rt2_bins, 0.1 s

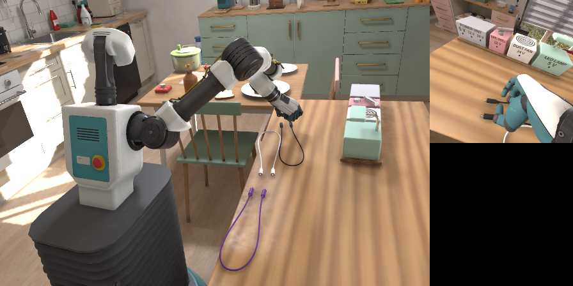R 574 -489 836, 37 8 -93, 1 -100 -8, 9, tips 18 29 106, 18 64 108, 7 44 75, -10 40 66, -21 39 59. Base. Camera -751 -739 1468, 80 36 -47, 35 -93 -10

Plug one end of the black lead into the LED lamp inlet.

0 129 127 127 124 129 137 230 128 128 128 128 128 128 128 128 128 128 128 128 128 128 128 128 128 128
